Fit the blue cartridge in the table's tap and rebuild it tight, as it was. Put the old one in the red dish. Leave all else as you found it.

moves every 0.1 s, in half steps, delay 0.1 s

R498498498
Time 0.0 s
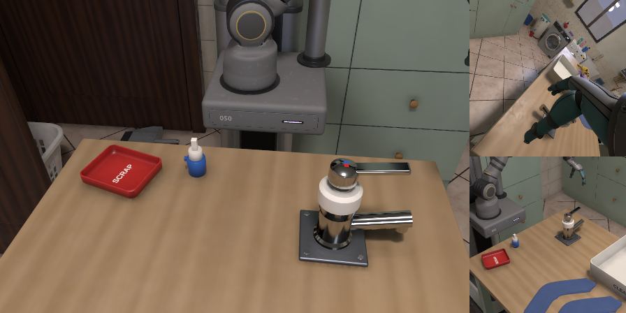C540 R581572377500600500486500401081t513490603i518589604m503590605e549542473

R487494493
R468484485
R441486472
R411494457
R390510448
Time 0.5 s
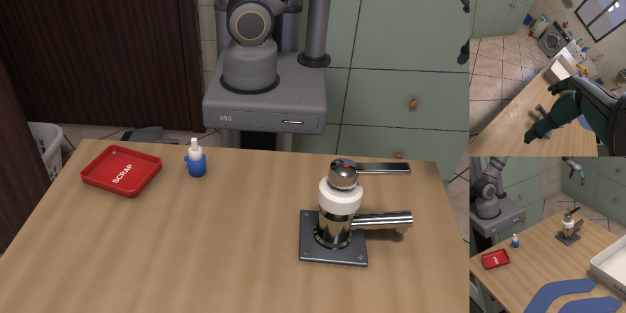C540 R575571374500600500486500401081t513490603i518589604m503590605e548541472

R379520441
R377528441
R377534441
R379538443
R383540444
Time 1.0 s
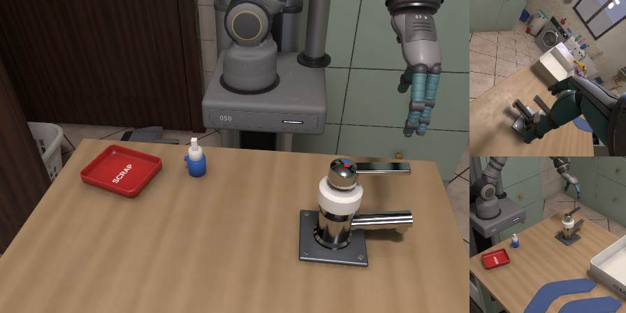C540 R550576362500600500486500401081t513490603i518589604m503590605e541537467

R400538452
R424536464
R451526477
R475514489
hold
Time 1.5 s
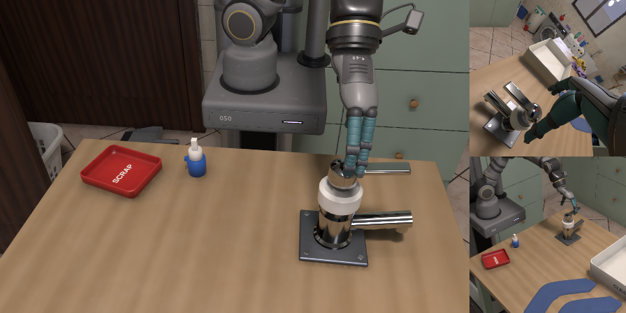C540 R533583354500600500486500401081t513490603i518589604m503590605e537536459

hold
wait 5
R498518500t500503501i500497501m500497500
R498536502t500509501i500491501m500491500
R498548504t500512501i500489501m500488500
R498546504t500512500i500488500m500488500
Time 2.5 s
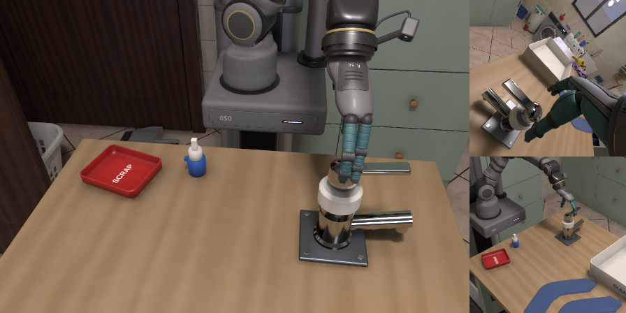C540 R532586354500600500486500401080t513493604i518585605m503586605e537536458

R498538502t500511500i500490500m500488500
R498530500t500511500i500489500m500488500
R498518500t500513500i500489500m500488500
Rt500512500i500489500m500488500
R498502500t500510500i500495500m500495500
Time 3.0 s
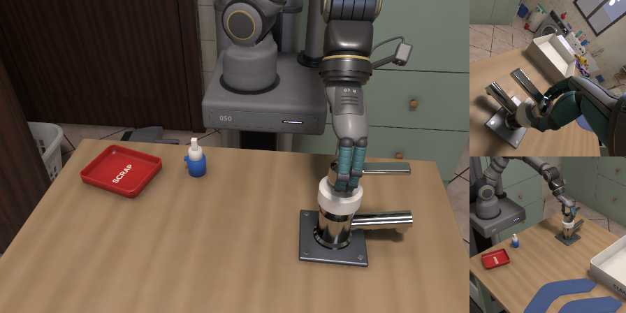C540 R532594354500600500486500401043t513511605i518567606m503567605e538537458

Rt500499500i500500499m500500499
Rt501508498i500492498m500497498
Rt501518495i499485497m500492498
Rt502526492i499481496m500490498
R498498500
R498492500t502518495i500485497m501492498
R496486500m501493498
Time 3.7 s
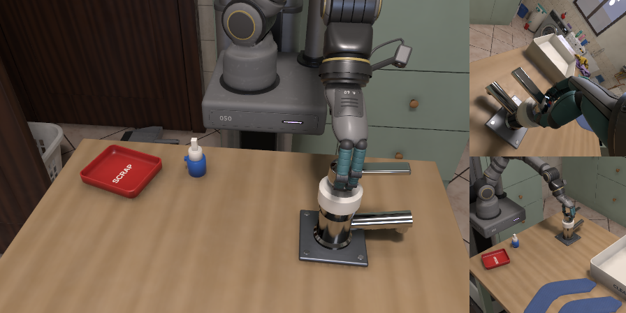C540 R533594354500600500486500401032t513517604i518563605m503562605e538537458

R498478500i499486497
R498470500t501521495i499484496m500492498
R498464500t502523493i498483495m500491497
R496462500t502526492i498481495m501490497
R496452502i498483495
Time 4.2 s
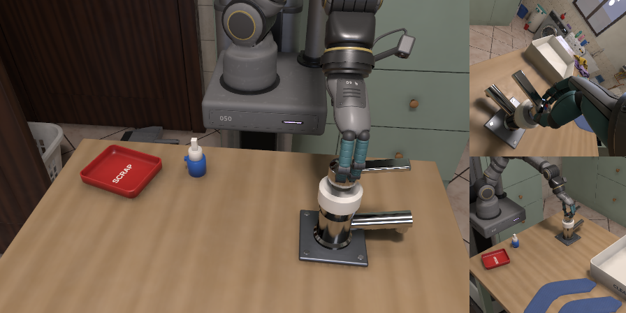C540 R533590354500600500486500401030t514518604i518560605m503561605e537537458

R495444509500500498500m501490497
R499460528t501518493i500486495m500491498
R505494550500500496500t498484506i501510504m500504503
R508528572500500496500
R506532560
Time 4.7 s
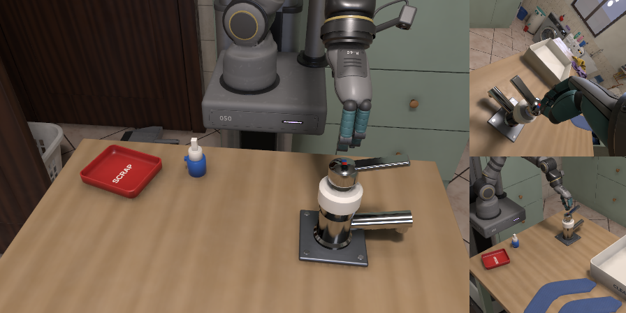C540 R533584359501600499486499401007t513533602i518551604m504554604e536534463

Re487486530
hold
hold
hold
R498482498
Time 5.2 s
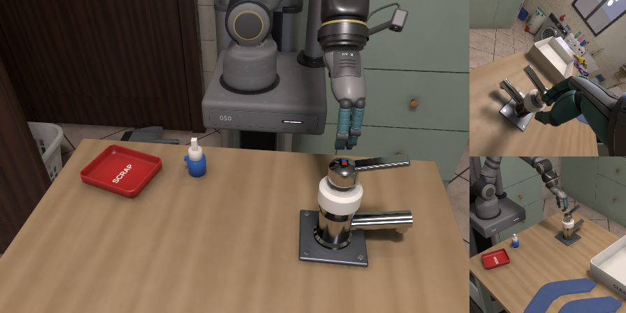C540 R534587365502600499486500401022t513522605i518557605m504557606e534531470

R497468492t500494500i500506500m500505500
R495466470500500502500t500489500i500511500m500511500
R493480451t500484500i500516500m500515500
R490498441500500504500t500482500i500517500m500517500
R492510445t500482500i500518500m500518500
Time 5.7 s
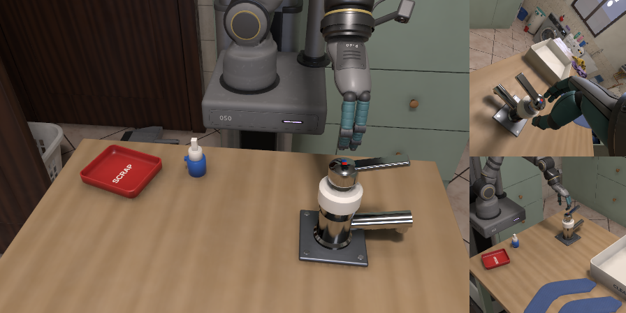C540 R533582360501600500486500401048t512509605i518570606m504570606e534532466

R492512463500500502500t500483498i500516498m500517499
hold
hold
hold
Ri500503499
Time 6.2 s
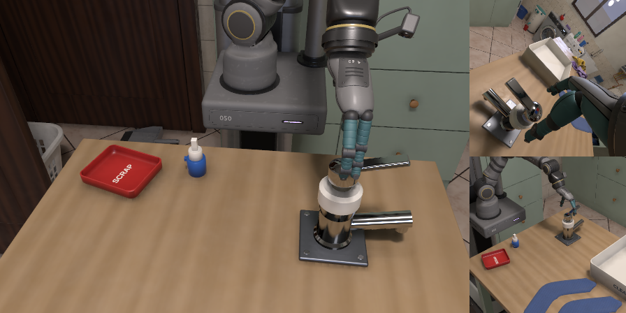C540 R532584354500600500486500401081t512490603i518585605m504589605e536536459

hold
R498500500t500507501i500499500m500497500
R498518500t500512501i500493500m500491500
R500538500t500516501i500490500m500487500
R500548500t500513500i500492499m500487500
R500546500t500513500i500491499m500487500
R498534500t500514500i500489500m500488500
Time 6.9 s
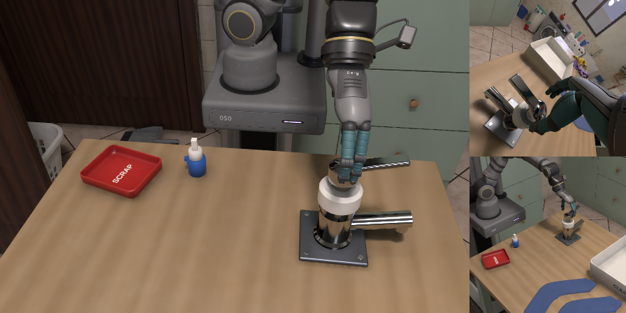C540 R533589354500600500486500401059t512505604i518576606m504577605e537536459

R498524498t500514500i500488500m500488500
R498512498t500512500i500488500m500488500
Rt500498500i500488500m500488500
R498504500t501506498i500497499m500499499
Rt502524493i499488497m500496498
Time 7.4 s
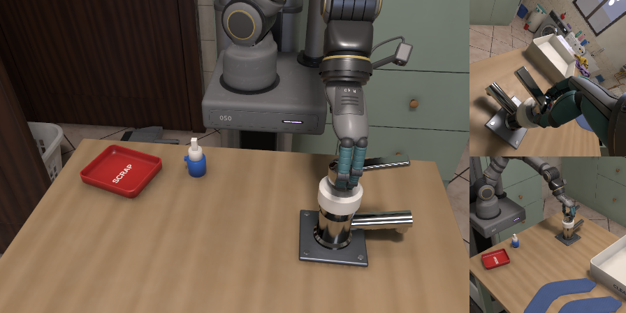C540 R533594354500600499486500401034t512515605i518563606m503562606e537537458

Rt504539485i499480493m500492496
R498502500t505541481i499475491m500487495
Rt505540481i499472490m501485495
R498502498m501485495
hold
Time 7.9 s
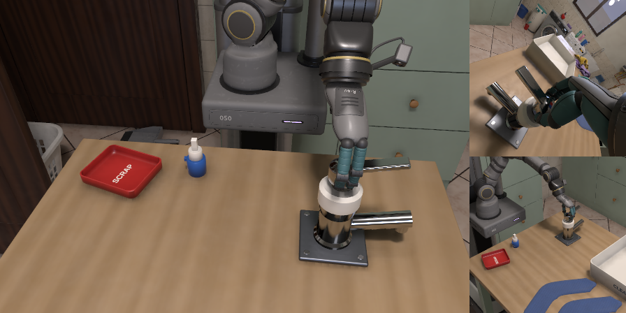C540 R533594354500600500486500401031t512519604i518562605m502563605e537537458

hold
R498496498
R498490498
R498482498
R496474498
R496466500
R496462500
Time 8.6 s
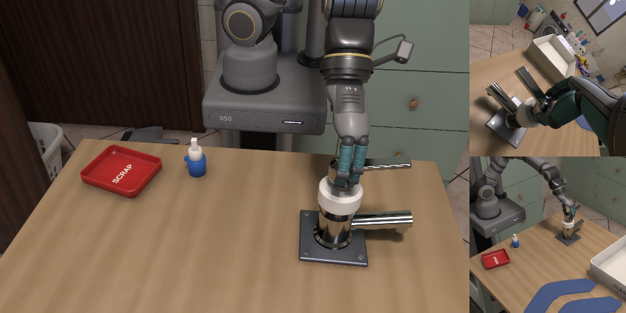C540 R533592354500600500486500401031t513519604i518562605m502563605e537537458

R496464500
R498476500
hold
hold
hold
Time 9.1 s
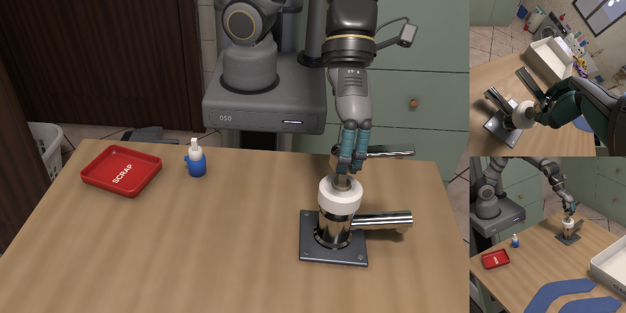C540 R533587354500600500486500401031t513519604i518562605m502563605e536536459

R498480502t504537483i499475491m502485495
R499464506500498498500t503533487i499478493m502487496
R501466526500496498500t502530489i498480494m502488496
R503492548500494496500t502528490i498482495m502488497
R510524573t502527491i498483495m502489497
R512550589500494496500t502526492
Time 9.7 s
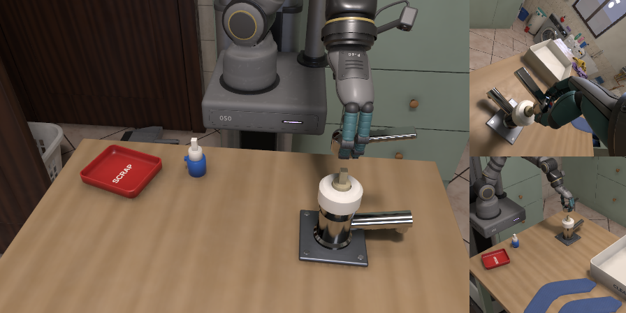C540 R533583358501600499488500401031t512518604i519562605m503563605e535534463

R513570597t503525492i498484496m501489497
R513584597502494496500i498485496m501490497
R512592589t503525492
R511600579502494498500
R509606561500494498500t502521494i499488497m500491497
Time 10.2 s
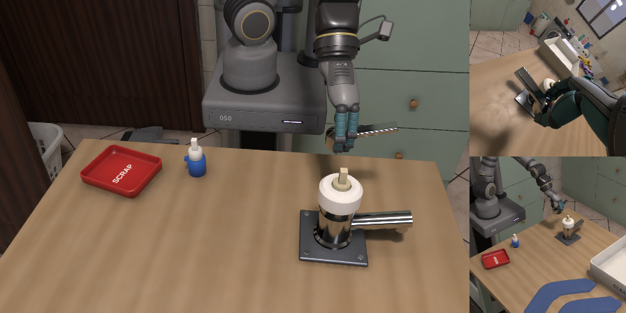C540 R536598377504600499491499400032t512518604i518561605m504563605e530529479

R505610542500494496500t502518496i499489498m500492498
R502600522500496496500t502520495i499488498
R499586508500496496500t502523494i499487497m501491498
R498562502t502524493i499486497
R498542500i499486496m501490497
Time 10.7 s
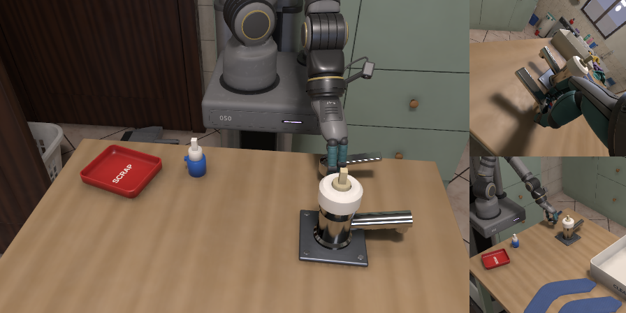C540 R538620386506600499495499400032t512518605i518562605m504563605e528528476

hold
R500508500t502521494i499488497m500491497
Rt502517496i500491498m500493498
hold
R498500498
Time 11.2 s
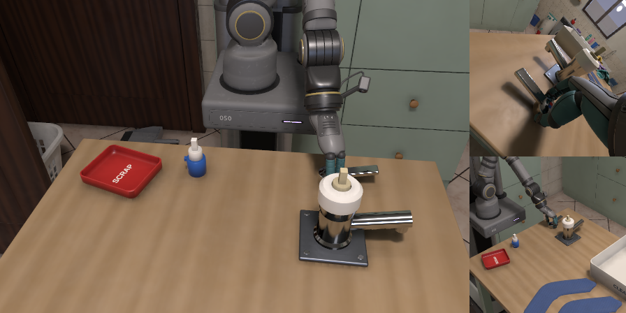C540 R538625386506600499496499400032t512518605i517562605m504563605e527528472

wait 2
R498502500t500513498i499493499m500495499
Rt500504500i500497500m500498500
R498504500t500499500i500501500m500501500
R500498500i500501500m500501500
R500476498t500499500i500502500m500502500
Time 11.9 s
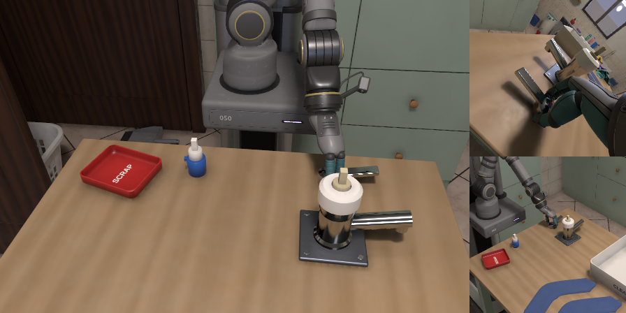C540 R537625386506600499496499400034t513516605i518563606m504564605e527528472

R500446498t500498500i500502500m500503500
R498412498500502502500t500493500i500505500m500506500
R498388500502506502500t500488500i500510500m500510500
R498372500500510504500t500485500i500515500m500514500
R497368494500510502500t500487500i500513500m500512500
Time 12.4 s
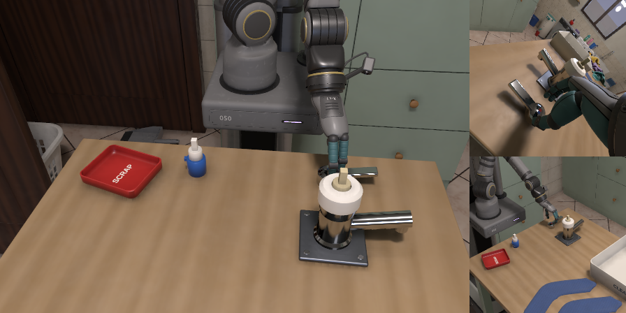C540 R537613386506600499495499400048t513509605i518569606m504571605e527527480

R495376472500510504500m500506500
R490394443502510504500
R482422409502512504500e512504426
R480450386500512504500e517510398
R478484374500510502500e528526384
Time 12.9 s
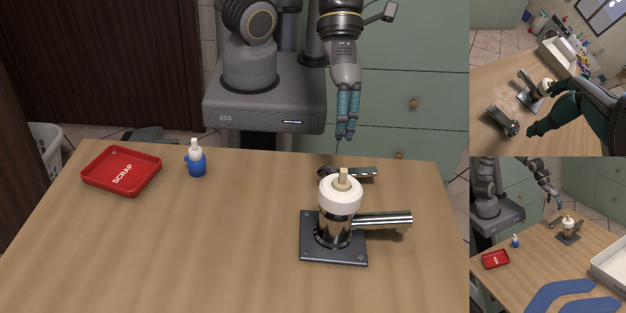C540 R537589378503600500487500401073t513496605i518582606m504582605e531529482

R478516376500510502500e533540382
R481552403500510502500
R487578435500510502500
R493582469
R497572486498504500500
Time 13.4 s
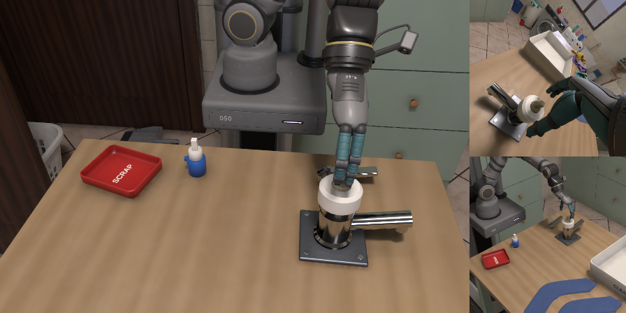C540 R533592356500600501479501402073t513496605i518582606m504582605e537536460

R498546496
hold
hold
hold
hold
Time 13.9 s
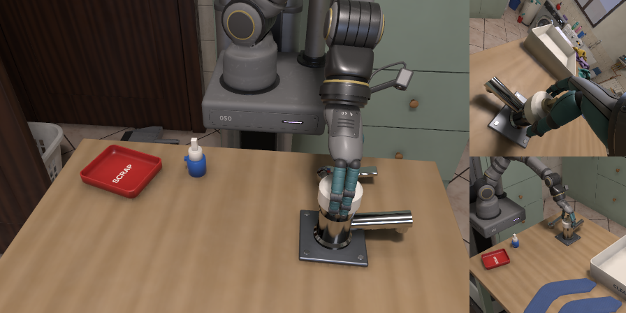C540 R532602354500600500477500403073t513496605i518582606m504582605e540539457

R498502500t500504500i500496500m500495500
R498506500t500509500i500490500m500489500
R498508500t500510500i500489500m500488500
Rt500509500i500490500m500488500
Rt500508500i500503500m500501500
R498502502t500505500i500496500m500498499
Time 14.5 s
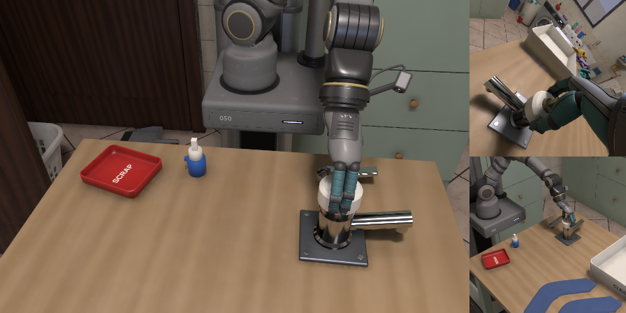C540 R532603354500600500477500403055t513505605i518573606m504572606e540539457

R498504502t501523497i499484498m500491498
R498502500t503537491i499472495m500484497
R498494500t503541488i499470494m500483496
R498486500t503543486i499469493m500481496
R498478500
R496466500m501480496
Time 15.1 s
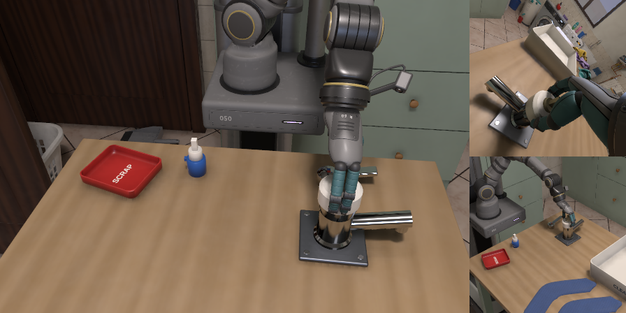C540 R533603354500600500477500403051t513508605i518572605m503572605e540539457

R496446502
R498438500
R498422500500502500500
R494416501500504500500
R478430500500506500500
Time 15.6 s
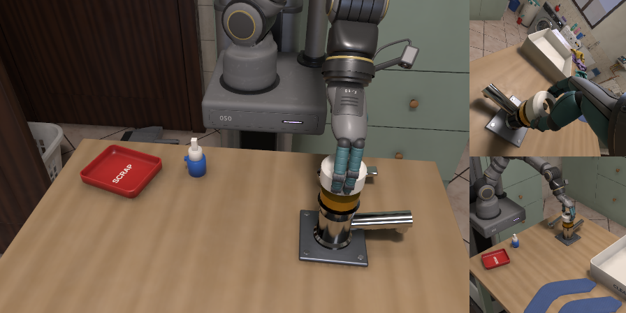C540 R532592354500600500477500403051t513507605i517571605m503571605e538537458

R458458501500508500500
R430498502500508500500
R406530504500510500500
R394558505500510500500
R394578505500510500500
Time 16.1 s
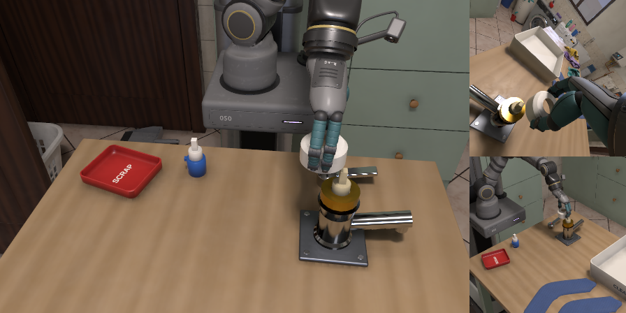C540 R523585354500600500472500404051t513507605i517571605m503571605e535535458

R404594504500508500500
R418604503500508502500
R444612502500510502500
R468616501500510500500
R488608501500510500500
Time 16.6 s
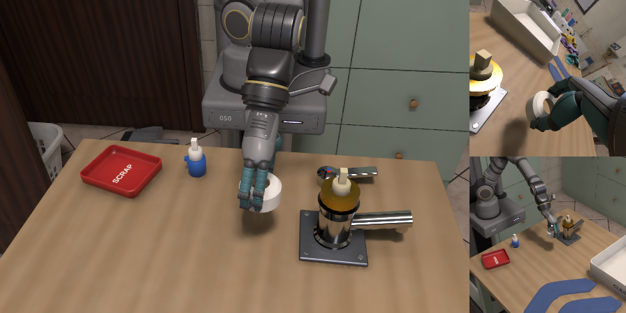C540 R504605355500600500466500406051t513507605i517571605m503571605e532536453

R494590501500508500500
R498566500
R498544502
R500524500
hold
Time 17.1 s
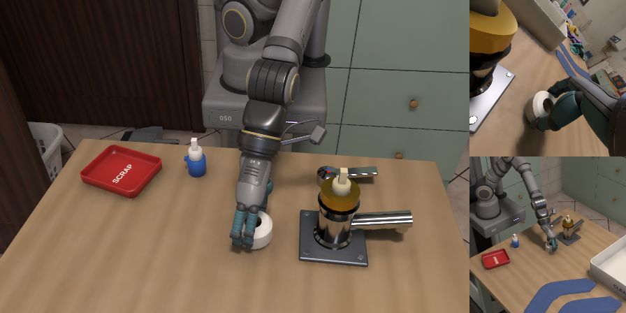C540 R502623356500600500461500408051t513507605i517571605m503571605e533541446

hold
hold
R500504500t501523496i500485498m501491498
Rt500500501i500500501m500499500
Rt500499500i500501500m500501500
Ri500502500m500502500
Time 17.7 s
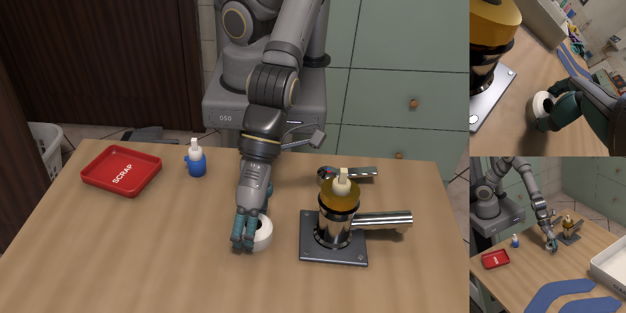C540 R502624355500600500461500408053t513506605i518571605m503571605e533541446

Rt500500499i500502499m500503500
R498496500t500499500i500503500m500503500
R498474500t500491499i500508500m500508500e495490511
R502446500500502500500i500510500m500509500e498484520
R516414498500508500500t500495500i500506500m500505500e518488532
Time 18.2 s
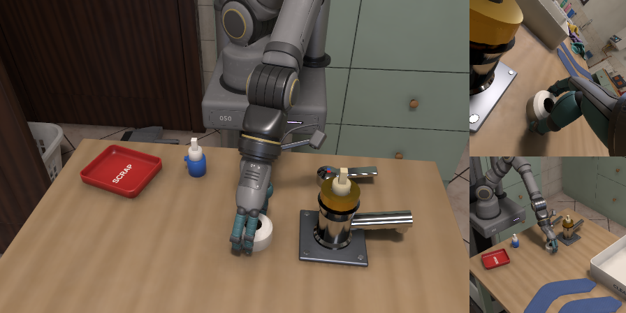C540 R502623356500600500461500408066t513500604i518579605m503579605e533540447

R534394498500516500500i500501500m501500500
R560390498500522500500t500501500i500497500m500498500
R582396497500526500500t500502500
R600412495500526500500
R610430494500526500500
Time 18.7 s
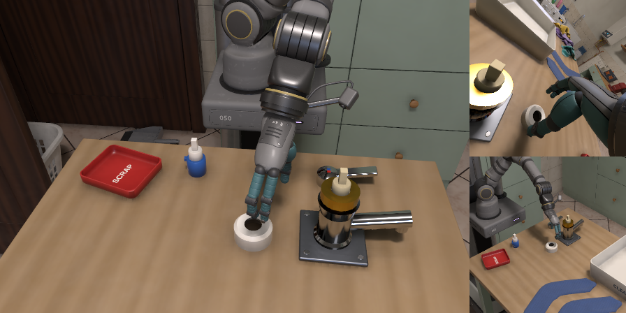C540 R511604355500600500451500413070t513498604i518581605m503580605e540541454

R602462495500526500500
R586494497500526500500
R554526498500522500500
R528542499500518500500
R508536499
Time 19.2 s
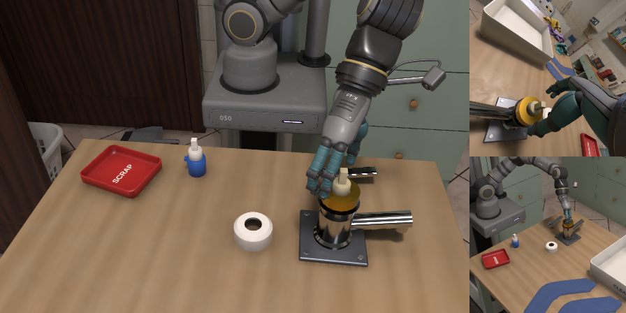C540 R531597354499600500435499424069t513498604i518580605m503580605e551550455

R500520498500506498500
hold
hold
hold
R498502500t500504500i500497500m500497500
R496506500t500510500i500492500m500492500
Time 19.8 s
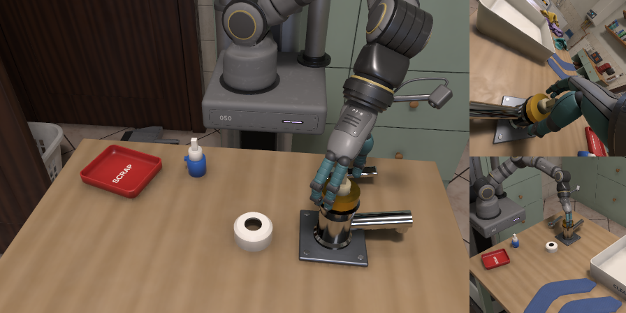C540 R533601354500600500431500427069t513498604i518580605m503580605e552553454

Rt500513500i500488500m500488500
R498506500t500513500i500488500m500488500
Rt500512500i500488500m500488500
Rt500506500i500496500m500499500
R498502500502500500500t501521496i499487498m501494498
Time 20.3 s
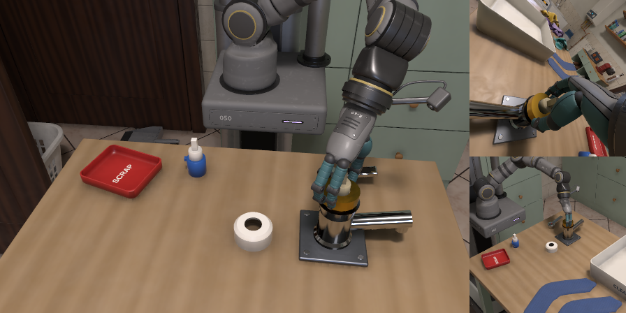C540 R532602354500600499431500427047t513509605i518570606m503569606e553553454

R498504500502496500500t503536490i499477496m501489497
R498504500502480500500t503540487i499473494m501486496
R498502500500458500500t503540486i499472493m500484496
R498502500500428500500
R496504500500404500500
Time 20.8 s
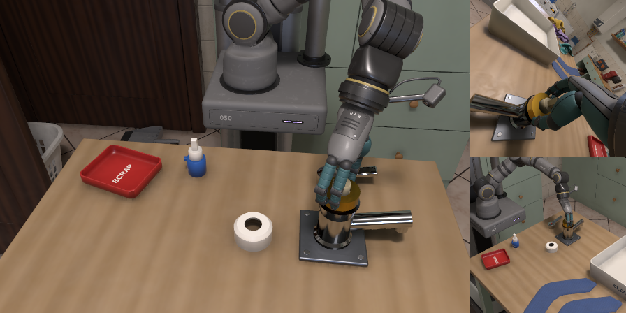C540 R532602354500600500443500418045t513512605i519569605m503569605e551551455

R496504500502388498500
R496504500502382498500
R498502500500382500500e381448475
R498500500498388500500e418480467
R498500498498420498500
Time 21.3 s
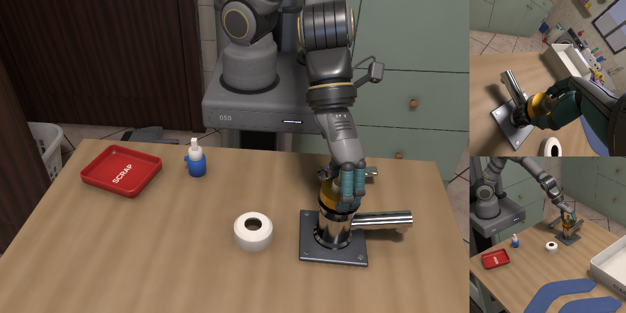C540 R532602354499600501527501404044t514512605i518569605m502569605e527534453

R498502498498456498500
hold
hold
R500502498500498500500
hold
hold
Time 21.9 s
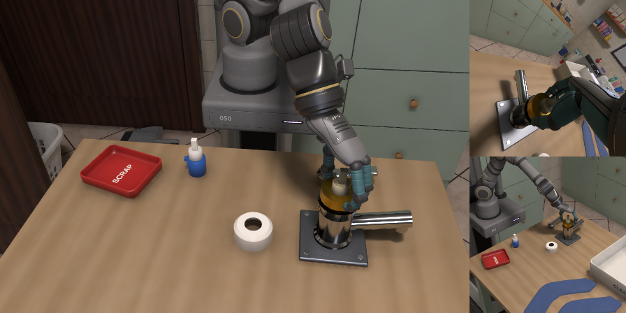C540 R532602354500600500545500411045t514511605i518569605m502568605e524534451

Rt500532491i499479496m502489498
R500502496t500511499i500493500m501496500e512504497
Rt500499500i500501500m500501500e516506496
R501502494i500501500m499501500
R498504484500502500500t501500500i500502500m499502500
R493504475t501500500i500503500m500503500e516520478
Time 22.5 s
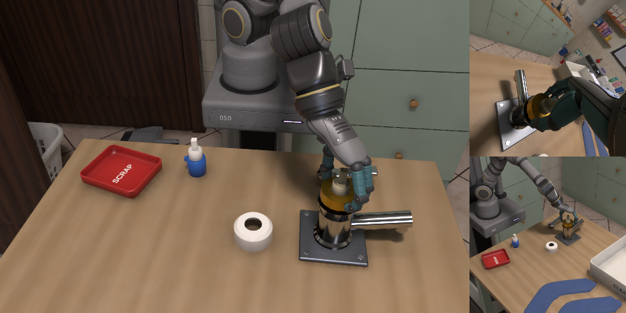C540 R532603354500600500545500411049t514508605i519570605m503569605e526535451

R486502461500506500500t500497500i500506500m500506500e521530470
R483502454500508500500t498494499i499510500m501511500e526538461
R490500443500510498500t497497500i499508500m501508500e527546455
R503500437498512498500t498501500i499503500m501503500
R526500443498512500500t499504501i500498500
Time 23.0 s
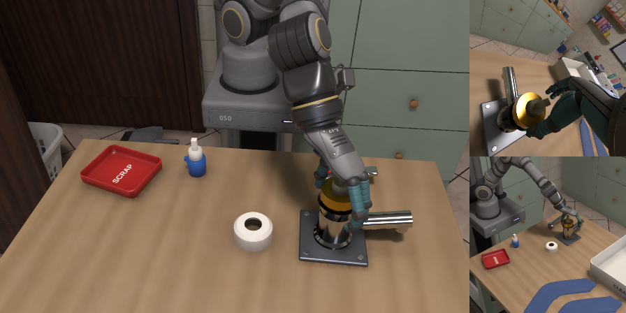C540 R530603347500600501541501409072t512495604i518580606m503579605e530541444

R546500459498514500500t503506501i500498500
R555500486500514500500t506506502m500499500
R558498512500514498500t511506502
R548500537500514498500t515502502
R528502555498516498500t518494501
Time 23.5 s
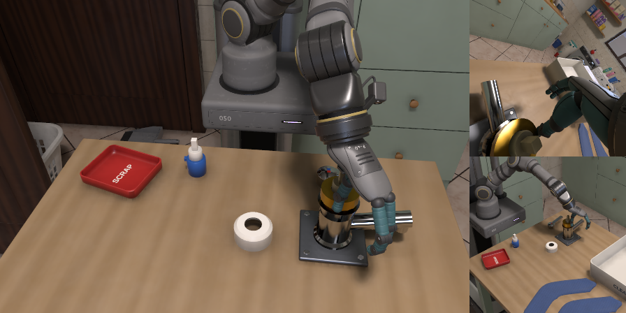C540 R538602339500600501533501405055t504511604i518578606m503578605e536547442

R495504563500516500500t513489500
R466502556500516500500t506487499
R443498534500514500500t500489498
R435498511500514500500t497491498
R438498483500512500500t495495499
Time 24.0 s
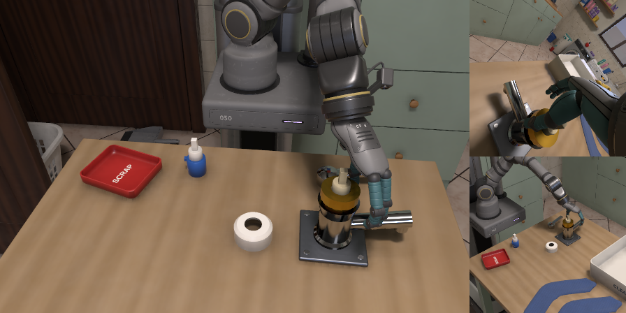C540 R537603350500600500523500403065t523500605i518578606m503578605e538541451

R448498461500512500500t494499500
R470498445500512500500t492503501
R495498436500514500500t492507501
R526500443500514500500t496509501
R548500461500514500500t501509501
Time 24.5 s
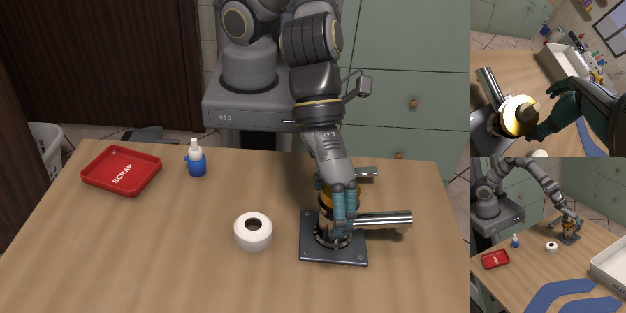C540 R527603343500600500514501401072t509493603i518578606m503578605e537545444

R557500490498514498500t506507501
R560500516498514498500t511504501
R547502541500514498500t514497501
R526504557500514500500t513489501
R493504561500514500500t508484500
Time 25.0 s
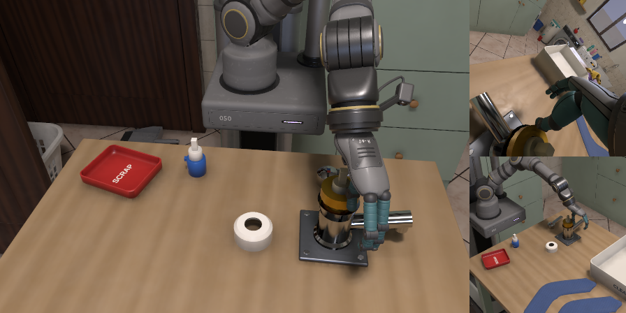C540 R537602340500600500504500400051t511514604i518578606m503578605e542549444

R466504554500514500500t501483500
R443500534500514500500t497487499
R435498511500514500500t493492499
R438498483500514500500t492497500
R449498459500514500500t492502500
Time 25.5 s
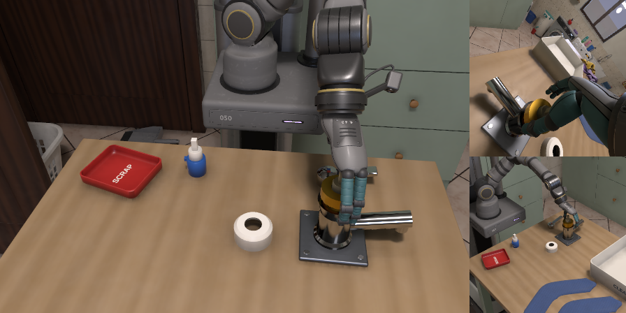C540 R531602350500600500494500400072t520493603i518578606m503578605e544545453

R474498444500512500500t493505501
R497500438500512500500t496508501
R527500449500512500500t501509501
R546502465500514500500t506509502
R559500492500514500500t510506502
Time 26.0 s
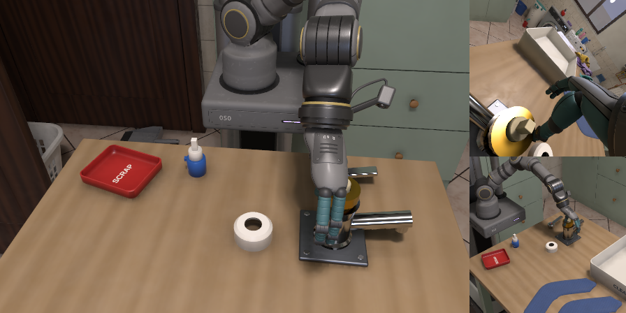C540 R525602340500600500484500401068t503497603i518578606m503578605e543551443

R562502517500514498500t514501502
R547504543500514498500t516494501
R523506560500514500500t511487500
R493504563500514500500t504483499
R476502557500512500500t498485499
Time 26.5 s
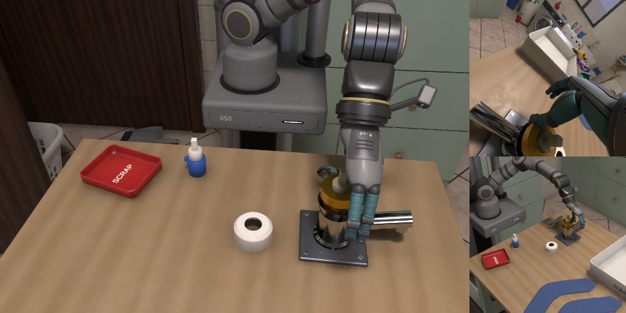C540 R536602345500600500474500403058t522508605i518578606m503578605e550553450

R475496549500510500500t495489499
R486492540t494495499
R497492526t494502500
R499494512t495505501
hold
